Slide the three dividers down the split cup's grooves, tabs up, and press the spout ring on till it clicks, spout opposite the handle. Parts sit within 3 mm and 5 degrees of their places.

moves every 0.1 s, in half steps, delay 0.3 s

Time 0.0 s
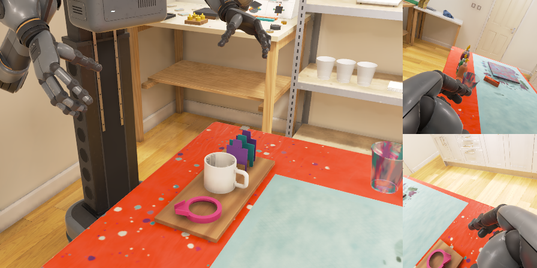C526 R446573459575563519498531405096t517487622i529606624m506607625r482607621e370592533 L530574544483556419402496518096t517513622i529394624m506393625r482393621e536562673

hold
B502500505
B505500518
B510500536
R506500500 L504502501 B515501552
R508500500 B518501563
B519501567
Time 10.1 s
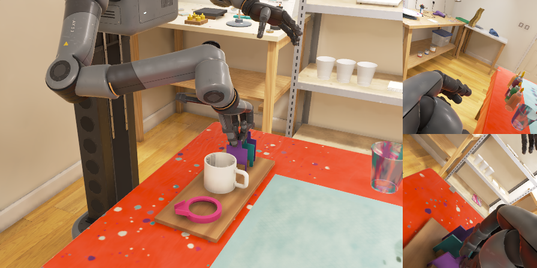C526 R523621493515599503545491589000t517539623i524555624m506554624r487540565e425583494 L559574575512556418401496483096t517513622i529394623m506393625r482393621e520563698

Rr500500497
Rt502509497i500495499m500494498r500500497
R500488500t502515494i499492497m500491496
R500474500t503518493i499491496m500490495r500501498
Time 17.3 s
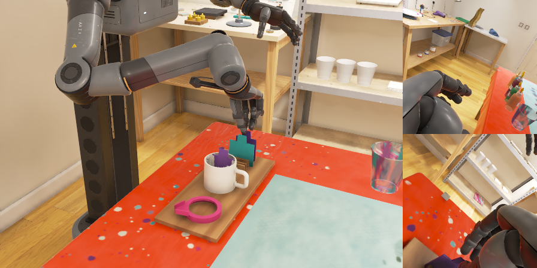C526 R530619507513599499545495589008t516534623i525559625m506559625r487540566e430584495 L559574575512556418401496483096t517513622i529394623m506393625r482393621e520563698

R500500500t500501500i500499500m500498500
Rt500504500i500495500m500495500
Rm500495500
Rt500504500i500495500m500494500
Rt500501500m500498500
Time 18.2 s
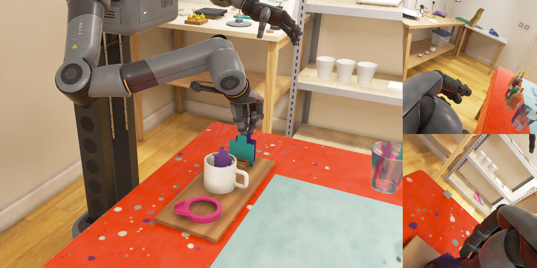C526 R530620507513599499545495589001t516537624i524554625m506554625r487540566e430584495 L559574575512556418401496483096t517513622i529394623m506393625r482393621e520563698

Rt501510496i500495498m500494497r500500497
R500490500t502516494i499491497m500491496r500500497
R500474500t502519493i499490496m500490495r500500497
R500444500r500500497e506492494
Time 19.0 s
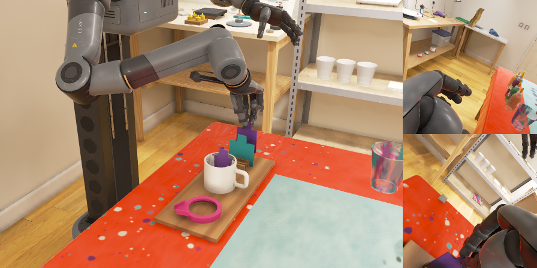C526 R531612507513599499545495589000t516539623i524554624m506553624r487540559e430584495 L559574575512556418401496483096t517513622i529394623m506393625r482393621e520562698

R487454476501498499500
R479476459r500501499
R469494443
R462502431501498501500
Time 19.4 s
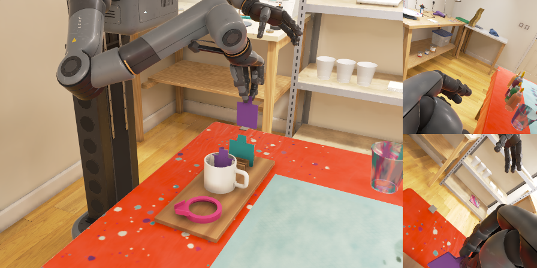C526 R530595505514599499545495589000t516539623i524554624m506553624r487541557e433579491 L559574575512556418401496483096t517513622i529394623m506393625r482393621e520562698

R458504421503496500500
R455506415
R454508414501498501500
R459510425500498500500
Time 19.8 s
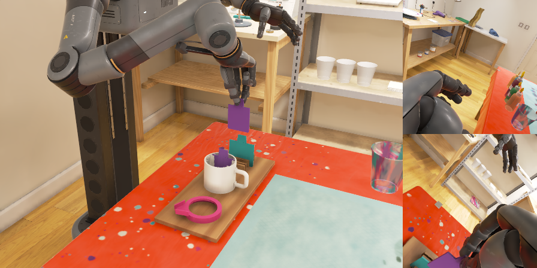C526 R523594492514599500544494590000t516540623i524554624m506553624r486542556e429576489 L559574575512556418401496483096t517513622i529394623m506393625r482393621e520562698

R469508443500498500500
R479508462500498500500
R487506476
R493504487
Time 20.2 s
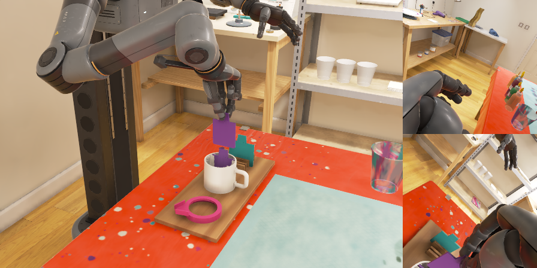C526 R513596475515599502542492590000t516540623i524554624m506553624r486542556e424574487 L559574575512556418401496483096t517513622i529394623m506393625r482393621e520562698

hold
hold
hold
R499512501499500501500
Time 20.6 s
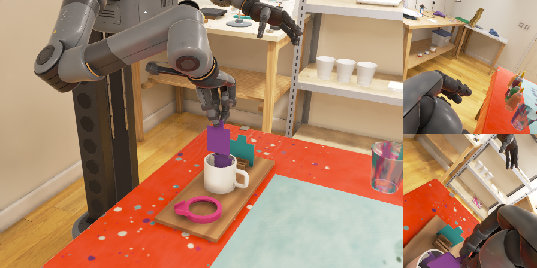C526 R511597470515599502542492591000t516540623i524554624m506553624r486542556e423572486 L559574575512556418401496483096t517513622i529394623m506393625r482393621e520562698

R496526501
R496532501
R499530501
R500524500
R500522500
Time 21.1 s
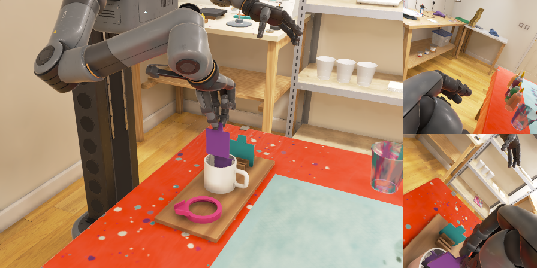C526 R510599470514599501542493591000t516540623i524554624m506553624r486542556e422573487 L559574575512556418401496483096t517513622i529394623m506393625r482393621e520562698

R500532500
R500544500
R500554500
R500554500
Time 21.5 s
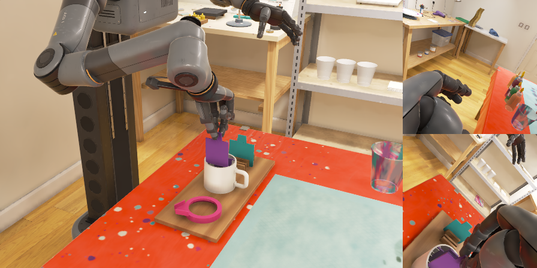C526 R510605470514599501542493591000t516540623i524554624m506553624r486542556e422575488 L559574575512556418401496483096t517513622i529394623m506393625r482393621e520562698

R500542500
R500526500
hold
hold
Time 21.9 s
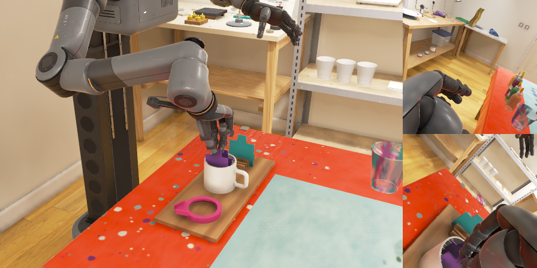C526 R510616470514599502542493591000t516540623i524554624m506553624r486542556e422577490 L559574575512556418401496483096t517513622i529394623m506393625r482393621e520562698

R500500500
hold
Rt502514495i499492497m500493497
Rt501505498i500497499m500498499
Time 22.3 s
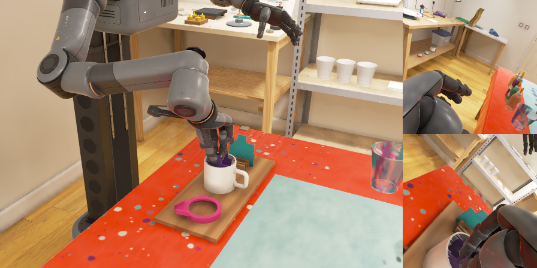C526 R510620470514599501542493591000t516540623i524554624m506553624r486542556e422578491 L559574575512556418401496483096t517513622i529394623m506393625r482393621e520562698

Rt500499500i500501500m500501500
Rt500499500i500501500m500501500
Rt500499500i500502500m500502500
Rt500498500i500502500m500502500
Rt500497500i500503500m500503500
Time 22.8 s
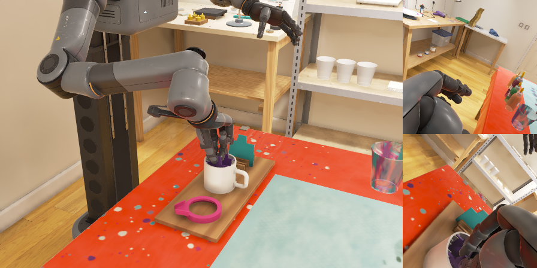C526 R510620470514599501542493591001t516538623i524555625m506555625r486542556e422578491 L559574575512556418401496483096t517513622i529394623m506393625r482393621e520562698

Rt500498500r500500501
Ri500502500m500502500r500499505
Rr500498506
R499496499m500501500r500498507
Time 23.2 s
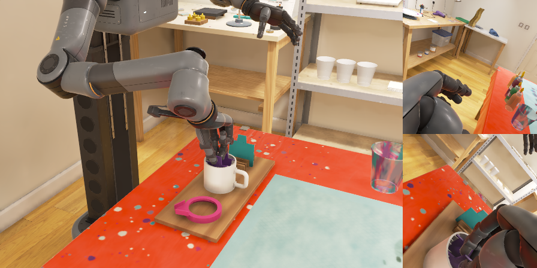C526 R510620470514599501542493591006t516535623i524558625m506558625r486542556e422578491 L559574575512556418401496483096t517513622i529394623m506393625r482393621e520562698

R500482500t501499500r500499505
R500466500r500500504
R499460501
R501462504
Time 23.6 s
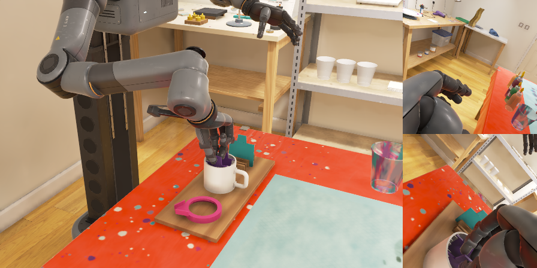C526 R510619470514599501542493591008t516535623i525559625m506559625r487540564e422578491 L559574575512556418401496483096t517513622i529394623m506393625r482393621e520562698

R513472521499502501500
R525482543
R539494568496502501500
R550504588494504503500
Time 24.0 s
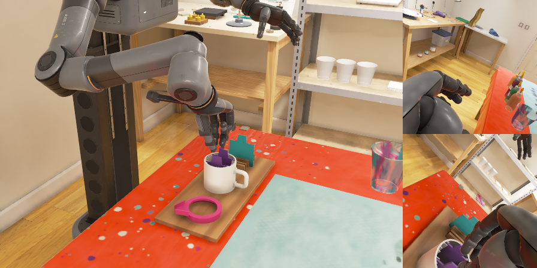C526 R511611471514599501542493590009t517534623i525559625m506559625r487540567e421576489 L559574575512556418401496483096t517513622i529394623m506393625r482393621e520562698

R549508589494504503500
R541506575496502501500
R529504552497502500500
R520504534497502500500e516512510
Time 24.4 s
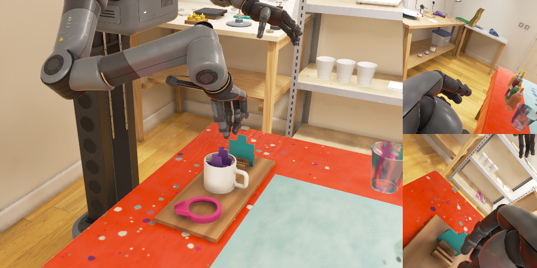C526 R520610487512599497544497590009t517534623i525559625m506559625r487540567e424579491 L559574575512556418401496483096t517513622i529394623m506393625r482393621e520562698

R508502517
hold
hold
hold
